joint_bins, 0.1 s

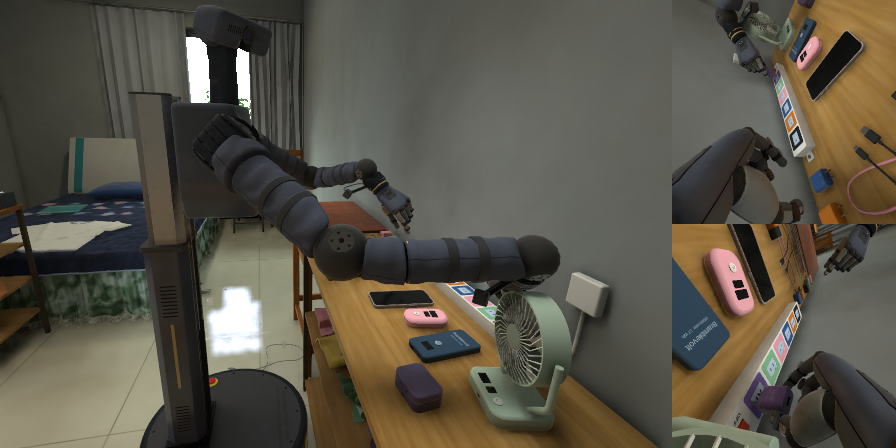R joints 47 43 -23 50 91 -76 -119, 655 -416 80, 55 2 -84, -2 100 2, 12, tips 15 33 123, 14 75 124, 7 45 62, -10 43 56, -22 42 51. L joints 58 29 -65 104 47 -61 -20, 574 17 138, 49 10 -86, -21 98 0, 27, tips 15 -17 125, 15 -76 125, 7 -43 74, -10 -40 66, -22 -39 59. Torso joints 677. Base. Camera 139 -950 442, 21 94 -28, 98 -21 3

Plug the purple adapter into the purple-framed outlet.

128 127 128 129 128 129 129 1 128 128 128 128 128 128 128 128 128 128 128 128 128 128 128 128 128 128 128 128 128 128 73 128 128 128 128 128 128 128 128 128 128 128 128 128 128 128 128 128 128 128
